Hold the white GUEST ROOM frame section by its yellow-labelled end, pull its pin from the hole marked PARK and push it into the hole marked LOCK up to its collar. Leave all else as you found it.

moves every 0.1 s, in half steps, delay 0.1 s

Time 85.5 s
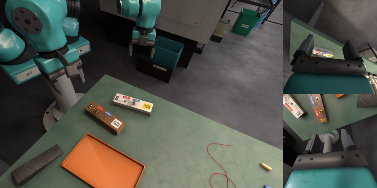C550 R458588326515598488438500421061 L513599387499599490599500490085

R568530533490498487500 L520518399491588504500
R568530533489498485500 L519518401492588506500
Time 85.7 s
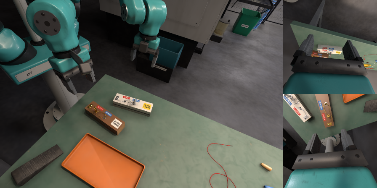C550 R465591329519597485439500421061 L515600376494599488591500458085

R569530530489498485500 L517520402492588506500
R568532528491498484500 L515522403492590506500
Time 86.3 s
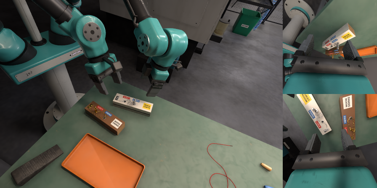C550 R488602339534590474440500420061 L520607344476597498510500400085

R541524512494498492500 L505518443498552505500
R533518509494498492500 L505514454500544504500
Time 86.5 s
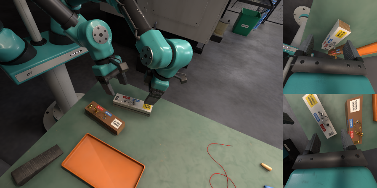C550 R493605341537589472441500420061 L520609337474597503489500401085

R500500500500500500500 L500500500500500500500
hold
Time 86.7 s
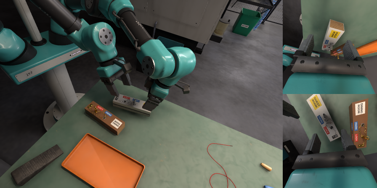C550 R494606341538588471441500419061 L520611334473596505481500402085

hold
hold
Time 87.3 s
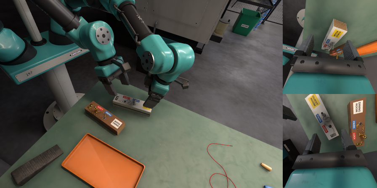C550 R493605340538589473442500418061 L521609337474597503489500401085

R499506489503462503500 L502512481499508498500
R497506488504460505500 L503514479501510497500
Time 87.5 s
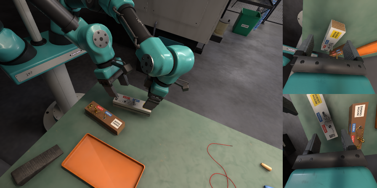C550 R493606339540590481457500410061 L521610335475597503486499401085

R497506488502460505500 L502520479501512497500
R498506490501462506500 L502522486499510498500
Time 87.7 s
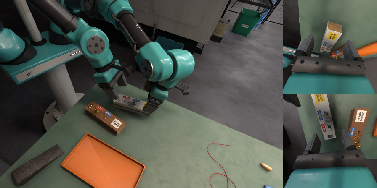C550 R492606338541591488471500404061 L521613332476597505481500402085

R498506490501462506500 L502526490499510498500
R496506491500462504500 L502530495499512498485
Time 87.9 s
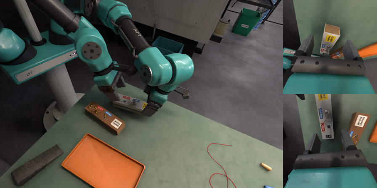C550 R492607337540591493481500402061 L521615332476597505478500402085

R496506491500462504500 L501534497499510498500
R498506492500464504500 L500540500499506498474
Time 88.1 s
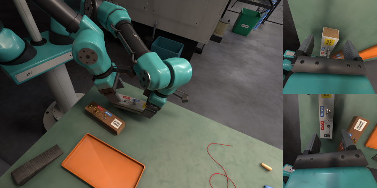C550 R491608336539592500499500400061 L521619331478597506473500404075

R498504496500478504500 L500530500
L500520500500500500482
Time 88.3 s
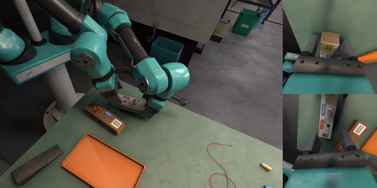C550 R491608335538593503509500400061 L521623331478597506472500404058

R500500500500498500500 L500510500
hold
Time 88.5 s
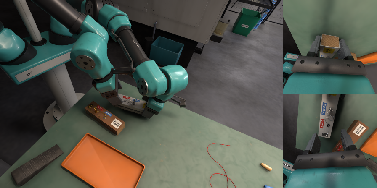C550 R491608335537593504509500400061 L521624331478597506472500404048

hold
L500500500500498500500
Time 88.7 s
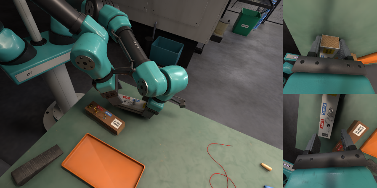C550 R491608335538593504510500400061 L521624331478597506473500404048

L501500506502492504500
L501500513502484508500
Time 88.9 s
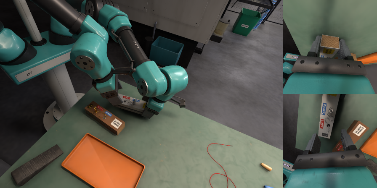C550 R491608335538593504510500400061 L521624331477597506475500403048

L502498519502476514500
L500498524504470518500
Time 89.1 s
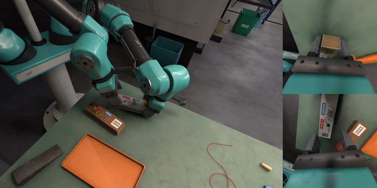C550 R491608335538593504510500400061 L522624333472596504484500401048

L499498527502468519500
L498500525501470517500
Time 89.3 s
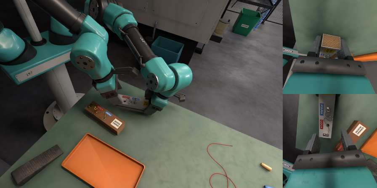C550 R491608335538593504510500400061 L522624335466594502493500400048

L498498521500476515500
L498500514501482511500
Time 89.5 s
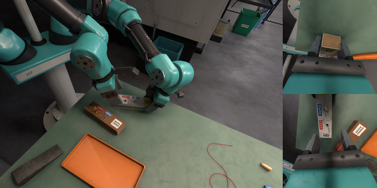C550 R491608335538593504510500400061 L521624338460592498504500400048

L497500508501490506500
L499500503500496504486
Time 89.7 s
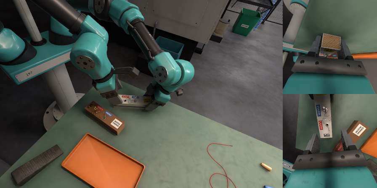C550 R491608335538593504510500400061 L521624339457590496510500400048

L500500500501498502500
L500500500
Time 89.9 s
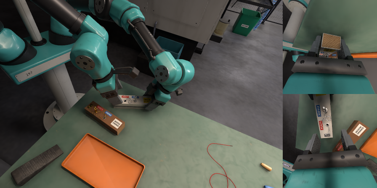C550 R491608335538593504510500400061 L521624340456590495510500401045

hold
hold
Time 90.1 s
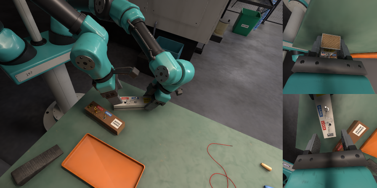C550 R491608335538593504510500400061 L521624340456590496511500401044

L500500500
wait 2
R506502499500500500491
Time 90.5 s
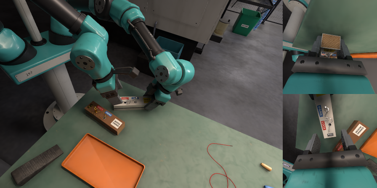C550 R491608335538593504510500400061 L521624340456590495511500401044

R515504500500500500481
R527510501
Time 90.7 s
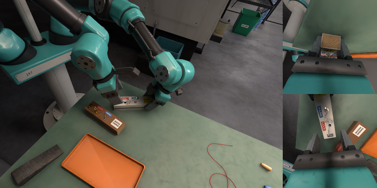C550 R493609335538593504510500400049 L521624340456590495511500401044

R536514501498498501484
R540516501
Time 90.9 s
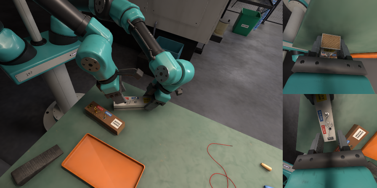C550 R496610335537593504510500400038 L521624340456590495511500401044

R541516503500498500495
R539516504
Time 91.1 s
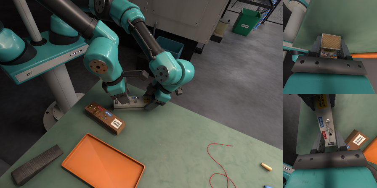C550 R500612335537593504511500401029 L521624340456590495511500401044

R535516504500500500495
R525514502
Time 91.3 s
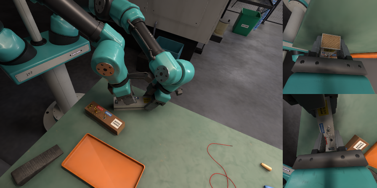C550 R505614336537593504511500401023 L521624340456590495511500401044

R518510501
R509504500
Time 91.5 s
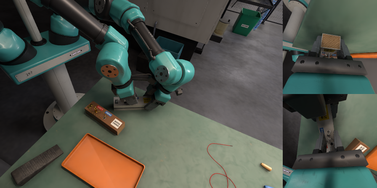C550 R507615336537593504511500401023 L521624340456590496511500401044

R503502503
hold
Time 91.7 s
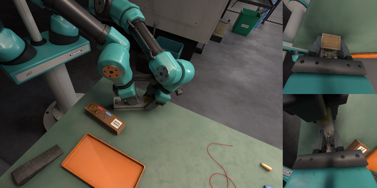C550 R508615336537593504511500401023 L521624340456590496511500401044

R500500500
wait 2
R500500500500500500489 L500504500499500498500
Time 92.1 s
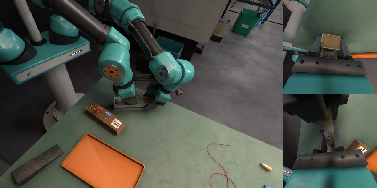C550 R508615336537593504511500401023 L521624340456590495511500401044

R500500500500500500476 L500508500501500497500
hold
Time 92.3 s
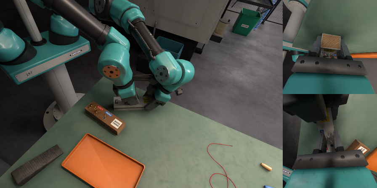C550 R508615336537593504511500401015 L521624340456590495511500401044

hold
hold
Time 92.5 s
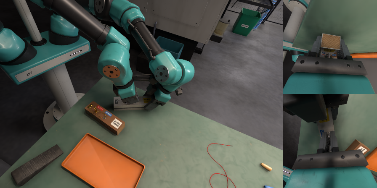C550 R508615336537593504511500401007 L521624340456590495511500401044

hold
R500496500
R500490500
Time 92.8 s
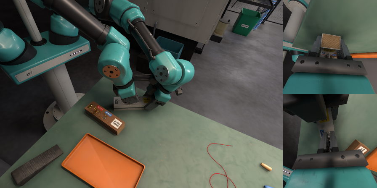C550 R508615336537593504511500401007 L521624340456590495511500401044

R500484500
R500480500
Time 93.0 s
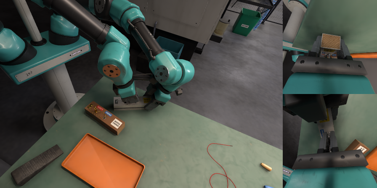C550 R508614336537593504511500401007 L521624340456590495511500401044

R500478500
R500472500
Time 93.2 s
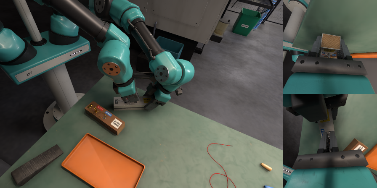C550 R508611336537593504511500401007 L521624340456590495511500401044

R500466500
R501464497
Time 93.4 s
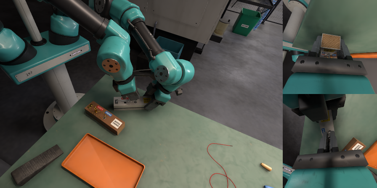C550 R508608336537593504511500401007 L521624340456590495511500401044

R500464487
R496462473
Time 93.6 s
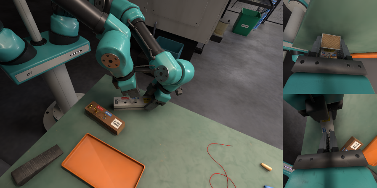C550 R508604335537593504511500401007 L521624340456590495511500401044

R491464447
R484470426
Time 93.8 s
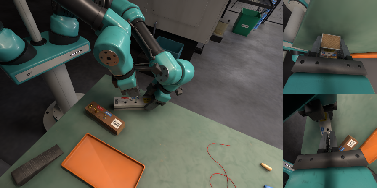C550 R507599330537593504511500401007 L521624340456590495511500401044

R470486421
R457504436
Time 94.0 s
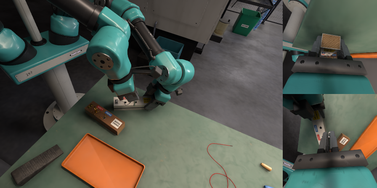C550 R505597323537593504511500401007 L521624340456590495511500401044

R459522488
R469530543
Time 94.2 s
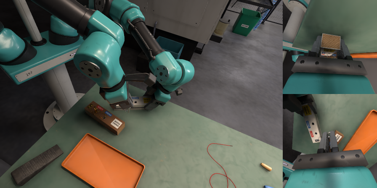C550 R500599318537593504511500401007 L521624340456590495511500401044

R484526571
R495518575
